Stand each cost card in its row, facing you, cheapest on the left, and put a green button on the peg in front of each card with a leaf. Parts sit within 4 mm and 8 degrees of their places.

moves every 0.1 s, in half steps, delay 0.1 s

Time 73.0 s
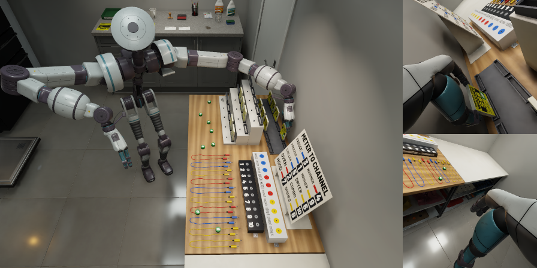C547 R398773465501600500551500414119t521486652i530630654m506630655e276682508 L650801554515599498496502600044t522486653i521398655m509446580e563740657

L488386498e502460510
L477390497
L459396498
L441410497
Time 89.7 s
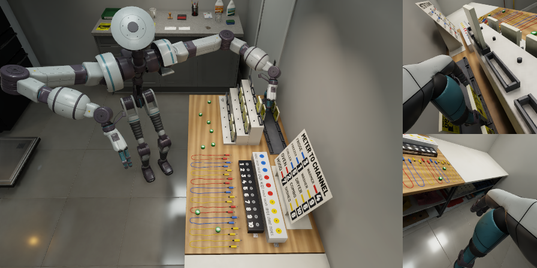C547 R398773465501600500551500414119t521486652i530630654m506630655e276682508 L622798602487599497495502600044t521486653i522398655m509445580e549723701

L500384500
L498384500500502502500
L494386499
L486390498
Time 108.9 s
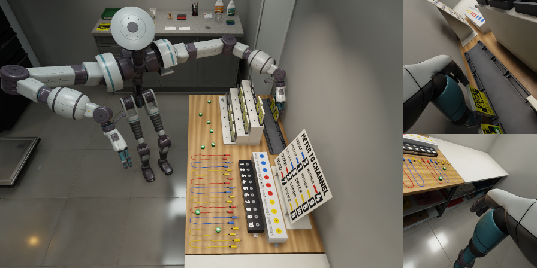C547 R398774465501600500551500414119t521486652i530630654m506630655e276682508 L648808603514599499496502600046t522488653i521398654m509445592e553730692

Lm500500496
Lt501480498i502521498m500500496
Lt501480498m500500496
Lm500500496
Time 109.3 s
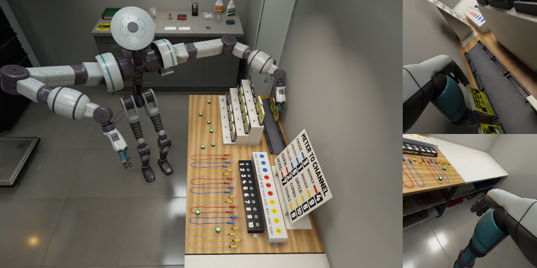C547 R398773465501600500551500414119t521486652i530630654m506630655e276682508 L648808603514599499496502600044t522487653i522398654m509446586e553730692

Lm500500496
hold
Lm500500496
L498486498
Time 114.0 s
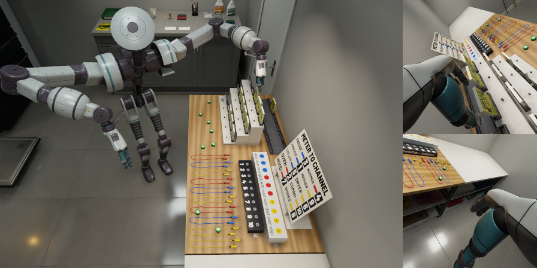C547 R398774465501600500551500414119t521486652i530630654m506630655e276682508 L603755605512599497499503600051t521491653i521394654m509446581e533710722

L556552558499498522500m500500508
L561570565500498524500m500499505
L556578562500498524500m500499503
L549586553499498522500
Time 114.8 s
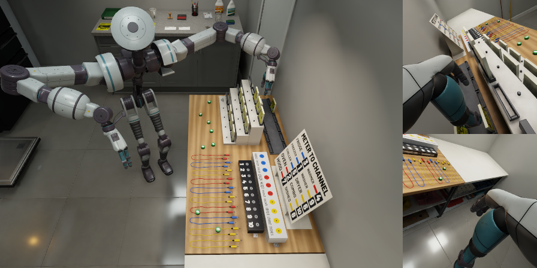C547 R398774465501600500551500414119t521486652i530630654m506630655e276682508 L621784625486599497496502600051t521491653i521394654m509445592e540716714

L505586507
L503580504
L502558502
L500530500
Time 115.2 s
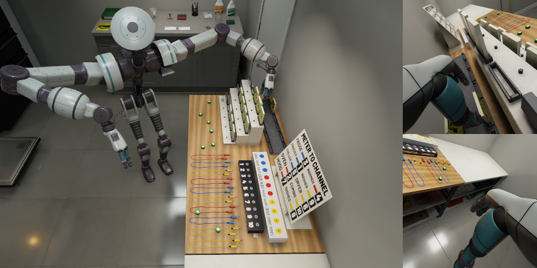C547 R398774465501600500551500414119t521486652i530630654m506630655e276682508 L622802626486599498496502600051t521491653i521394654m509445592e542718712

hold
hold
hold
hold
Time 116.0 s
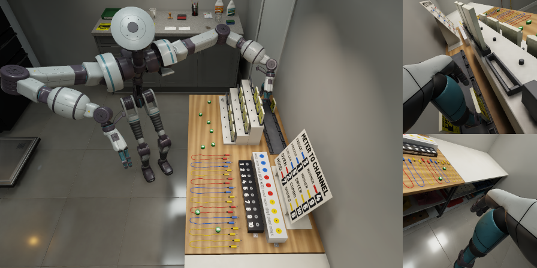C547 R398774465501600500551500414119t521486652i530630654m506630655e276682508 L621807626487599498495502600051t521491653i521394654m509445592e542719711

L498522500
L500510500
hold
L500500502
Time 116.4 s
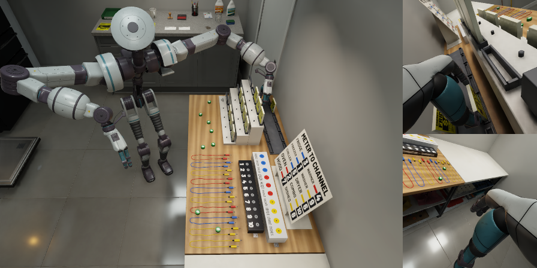C547 R398773465501600500551500414119t521486652i530630654m506630655e276682508 L621809626487599498495502600051t521491653i521394654m509445592e543719711

hold
hold
Lt500497500i500504500
Lt500495500i500506500
hold
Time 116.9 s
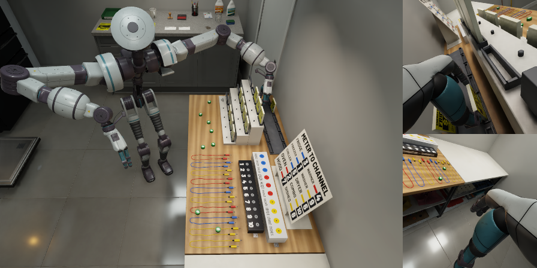C547 R398774465501600500551500414119t521486652i530630654m506630655e276682508 L621809626487599498495502600047t521489653i521396655m509445592e543719711

Lt500501500i500500501
Lt500494500i500507500m500500499
Lt501486499i502515499m500501496
L500500500t501480498i502521498
Li502519498m500500496
Lt501479498i502520498m500500496
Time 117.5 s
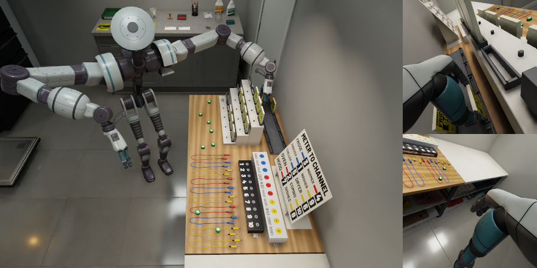C547 R398774465501600500551500414119t521486652i530630654m506630655e276682508 L621809626487599498495502600044t522487653i521398655m509446589e543719711

Lm500500496
Lm500500496
hold
Lm500500496
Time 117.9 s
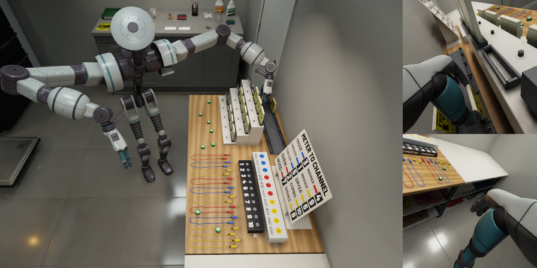C547 R398773465501600500551500414119t521486652i530630654m506630655e276682508 L621809626487599498495502600044t521487653i521398655m509446584e543719711

hold
L500484500m500500496
L500456500
L500426500m500499498
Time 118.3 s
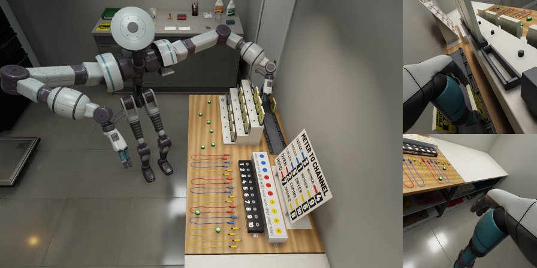C547 R398774465501600500551500414119t521486652i530630654m506630655e276682508 L621807626487599498495502600044t521487653i521398655m509446580e542718712

L498404500e487492518
L498394500
L500390500
L496394501
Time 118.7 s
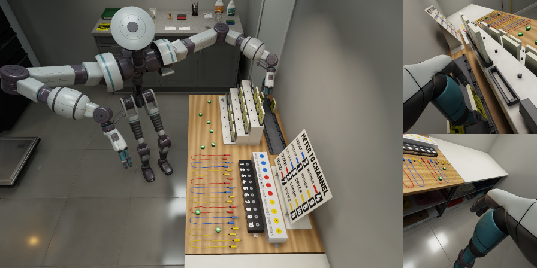C547 R398773465501600500551500414119t521486652i530630654m506630655e276682508 L621785626487599498495502600045t521487653i521398655m509445579e539716715

L490394500
L474398502500502502500
L457404507
L439416510500504500500
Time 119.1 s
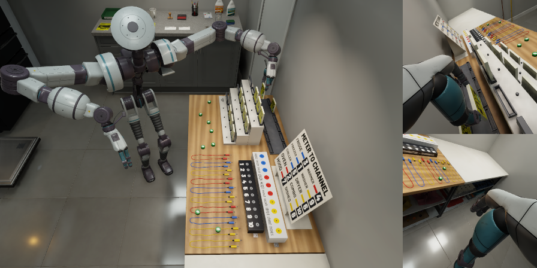C547 R398774465500600500551500414119t521486652i530630654m506630655e276682508 L617765627487599498496502600045t521487653i521398655m509445579e536713719

L425434514500506500500
L429464511
L447494508498504502500
L470512505
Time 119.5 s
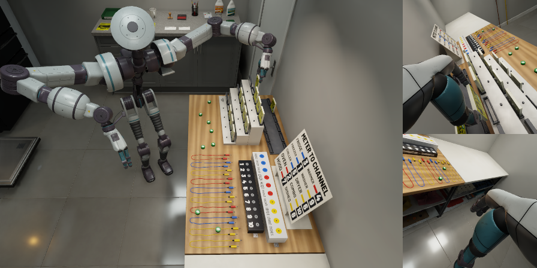C547 R398773465501600500551499414119t521486652i530630654m506630655e276682508 L604756629488599498498501600045t521487653i521398655m509445579e528708727

hold
hold
hold
L498500500
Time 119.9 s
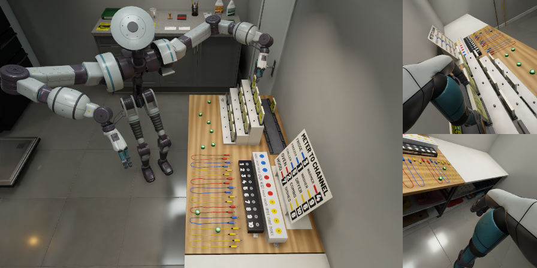C547 R398774465501600500551500414119t521486652i530630654m506630655e276682508 L602758630487599498499502600045t521487653i521398655m509445579e527708728

hold
L498508500
L500516500500498502500
L502522500
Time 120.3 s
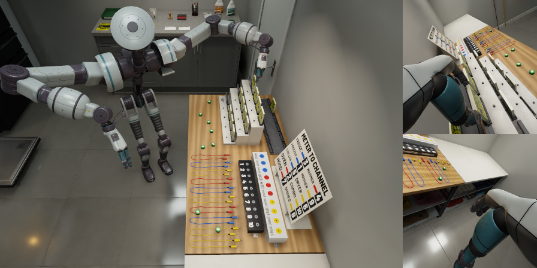C547 R398773465501600500551500414119t521486652i530630654m506630655e276682508 L602758630487599498499502600045t521487653i521398655m509445579e527708728

L502524500
L500524500
L498520500
L500510500
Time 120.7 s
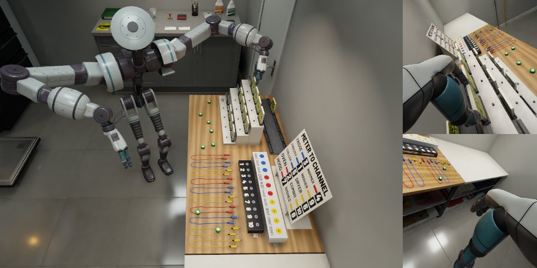C547 R398774465501600500551500414119t521486652i530630654m506630655e276682508 L602764630486599498498502600045t521487653i521398655m509445579e527708728

L500502500
hold
hold
L500502500t500490500i501510500
Lt500499500i500501500
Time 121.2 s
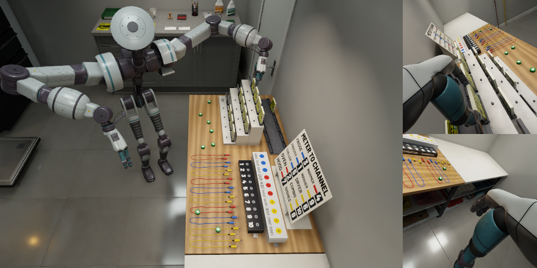C547 R398773465501600500551500414119t521486652i530630654m506630655e276682508 L602764630486599498498502600045t521487653i521398655m509445579e527708728

Lt500501500i500499500
hold
L500498500t500501500i500499500
L500492500t500501500
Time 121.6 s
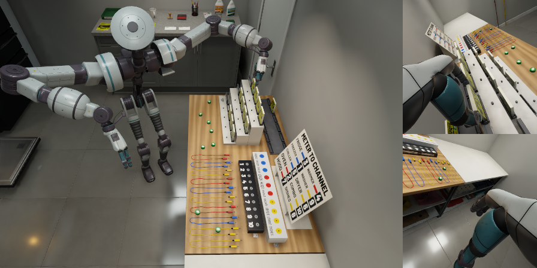C547 R398774465501600500551500414119t521486652i530630654m506630655e276682508 L602764630486599498498502600048t521489653i521396655m509445579e527708728

L500472500t500503500i500497500e500504500
L504456499500500498500e500502500
L516462500501500496500t500501500i500498500m500500502e509504493
L532484499501500494500m500501507
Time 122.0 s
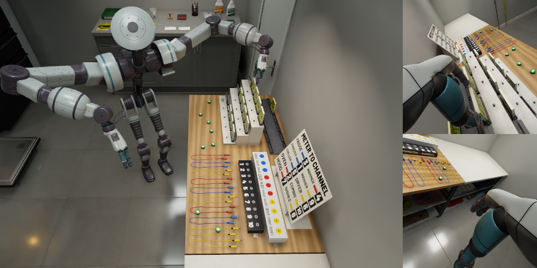C547 R398773465501600500551499414119t521486652i530630654m506630655e276682508 L603758630487599498498502600052t521491653i521394655m509445579e527709727

L550524496501498492500m500499508
L568554497500498488500m500500507
L574574497502498486500m500500507
L576578496502500486500m500501506
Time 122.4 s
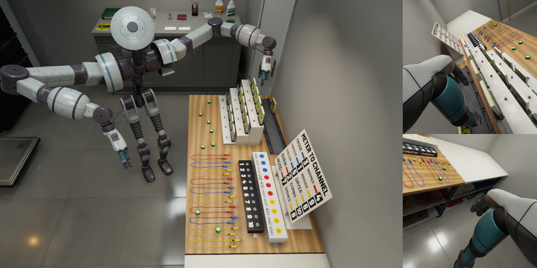C547 R398774465501600500551500414119t521486652i530630654m506630655e276682508 L615766629494600498497502600051t521491653i521394655m509445588e532712723

L574580497502498486500
L577578498500498484500
L577578498500498484500
L576580496501498484500
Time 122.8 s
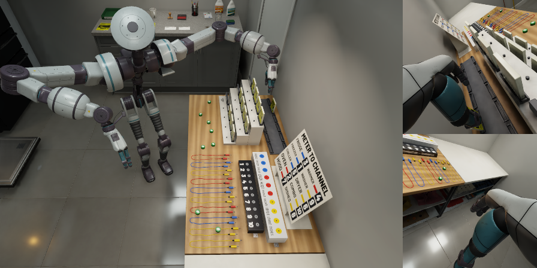C547 R398773465501600500551499414119t521486652i530630654m506630655e276682508 L631781628503600498497502600051t521491653i521394655m509446592e539716715

L576582496501498484500m500500501
L572580497501498484500
L555576500502498488500
L534566499500500490500
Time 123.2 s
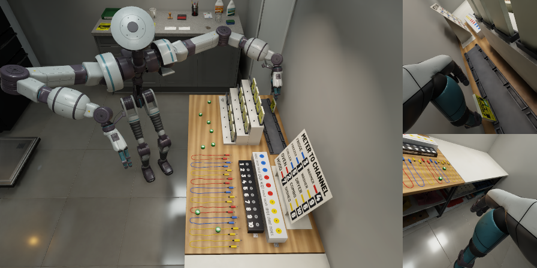C547 R398774465501600500551500414119t521486652i530630654m506630655e276682508 L646799627512599499496501600051t521491653i521394655m509446593e545721707

L516542500
hold
L500500502
hold
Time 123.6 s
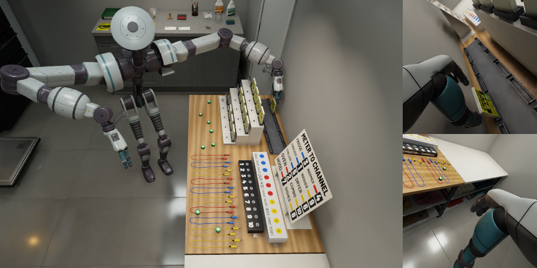C547 R398773465501600500551500414119t521486652i530630654m506630655e276682508 L647803627514599499496502600051t521491653i521394655m509446593e547723705

hold
L498518500
L496532503
L496534503
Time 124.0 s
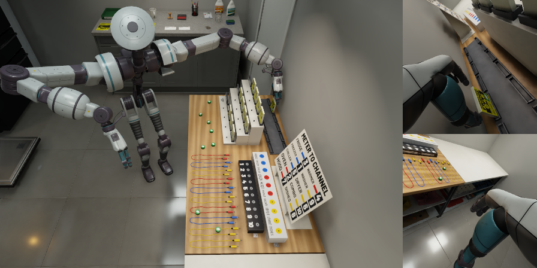C547 R398774465501600500551500414119t521486652i530630654m506630655e276682508 L647806627515599499496502600051t521491653i521394655m509446593e547723705

L498520502
L498510500
hold
hold
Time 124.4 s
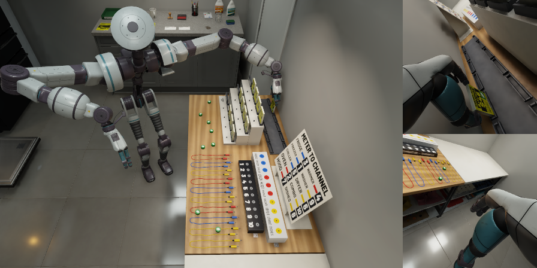C547 R398773465501600500551500414119t521486652i530630654m506630655e276682508 L647808628515599499496502600051t521491653i521394655m509446593e547723705

hold
Lt500496500i500503500
Lt500495500i500505500
Lt500495500
Lt500495500i500499500
Lt500494500i501506500m500500499
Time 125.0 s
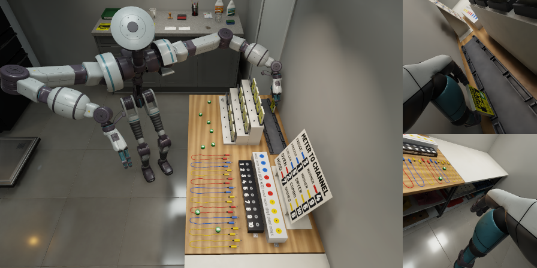C547 R398774465501600500551500414119t521486652i530630654m506630655e276682508 L647808628515599499496502600046t521487653i521396655m509446593e547723705

Lt501487499i502514499m500501496
Lt501482498i502521498
Lm500500496
Lt501480498i502521498m500500496
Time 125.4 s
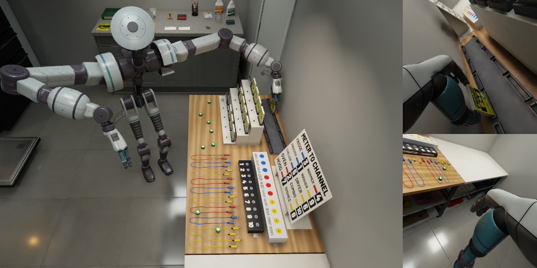C547 R398774465501600500551500414119t521486652i530630654m506630655e276682508 L647808628515599499496502600044t522486653i521397654m509447590e547723705

Lm500500496
Lm500500496
hold
Lm500500496
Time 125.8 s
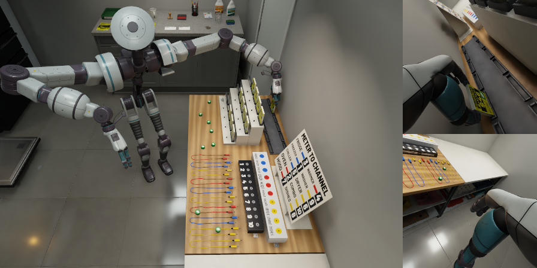C547 R398773465501600500551500414119t521486652i530630654m506630655e276682508 L647808628515599499496502600044t522486653i521397654m509446585e547723705

hold
L500482500m500500496
L500450500
L500414500
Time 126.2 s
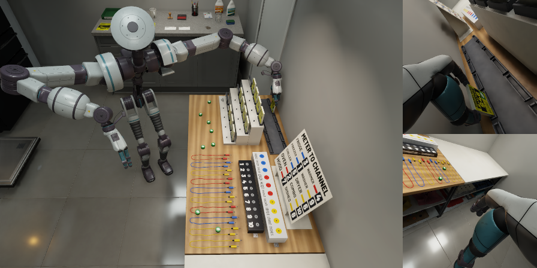C547 R398774465501600500551500414119t521486652i530630654m506630655e276682508 L647807628515599499496502600044t522486653i521397654m509446581e546722705

L498392500m500498499
L498382498
L500380500e493494509
L500380500e497498505
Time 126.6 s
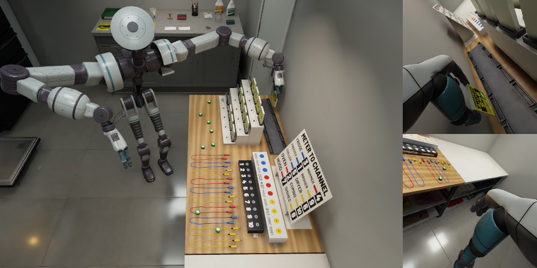C547 R398773465501600500551500414119t521486652i530630654m506630655e276682508 L646785628515599499496502600044t522486653i521397654m509444579e544720709

L500380500e504502497
L500378500500500502500
L500380500
L492384499
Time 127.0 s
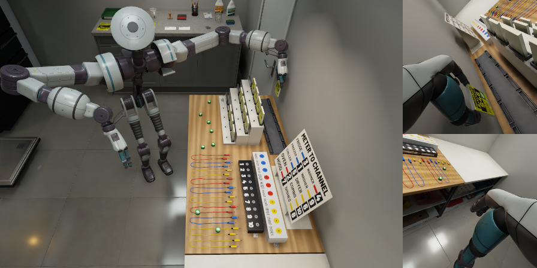C547 R398773465501600500551500414119t521486652i530630654m506630655e276682508 L646761628515599499496502600045t522486653i521397654m509444579e545720707

L475386498
L451400498
L423418500
L401446501
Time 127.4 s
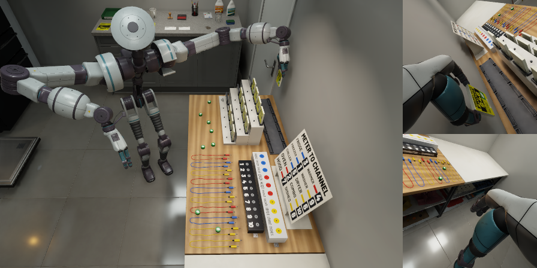C547 R398774465500600500551500414119t521486652i530630654m506630655e276682508 L640740627514599499496502600045t521486653i521397654m509444579e543718710

L387470503500502500500e439482574
L381490502e436484573
L379502501498504502500
L381504500
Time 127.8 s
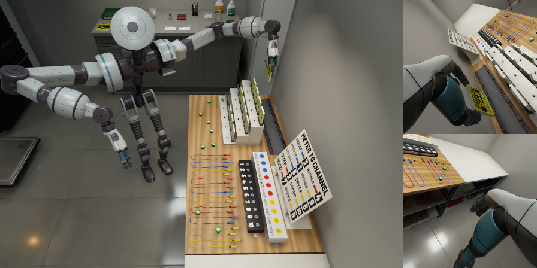C547 R398774465501600500551500414119t521486652i530630654m506630655e276682508 L618734628516599500497501600045t521486653i521397654m509444579e530714725

L381506500
L379502501
L377504501498502502500
L379506501e433500549
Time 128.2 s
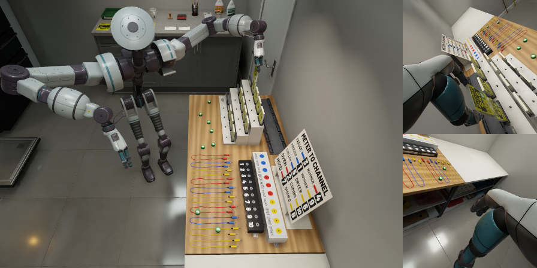C547 R398774465501600500551500414119t521486652i530630654m506630655e276682508 L594734629516599499498501600045t521486653i521397654m509444579e516711737

L379510501
L387522499498502502500
L397544500499504504500
L417564499
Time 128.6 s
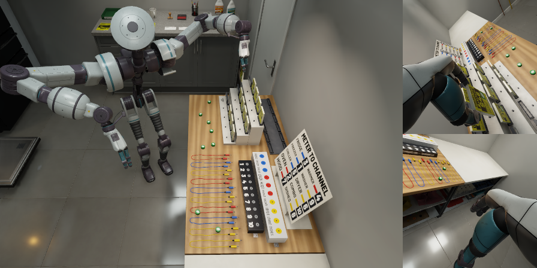C547 R398774465501600500551500414119t521486652i530630654m506630655e276682508 L568739629516599499499501600045t521486653i521397654m509444579e502711746

L441580499
L465590499
L484596500e478514512
L494598501e487516508
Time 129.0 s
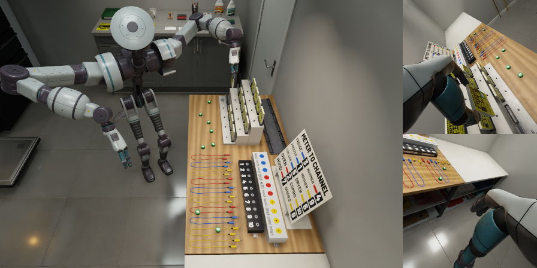C547 R398773465501600500551499414119t521486652i530630654m506630655e276682508 L560754629515599498500502600045t521486653i521397654m509444579e495712750

L498598500e493512505
L500594500e498506502
L500596500500500498500e502506500
L500596498e504506499
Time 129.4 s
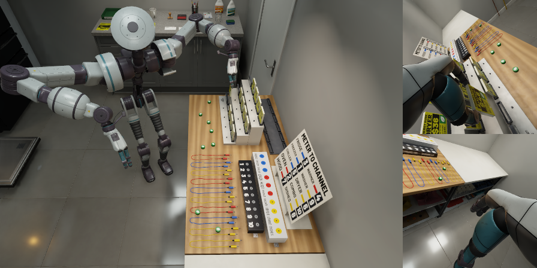C547 R398773465501600500551500414119t521486652i530630654m506630655e276682508 L559773629514599498500502600045t521486653i521397654m509444579e494714751

L500598500e510506496
L500592500e513506494
L500584500e515506494
L498564500e511504494
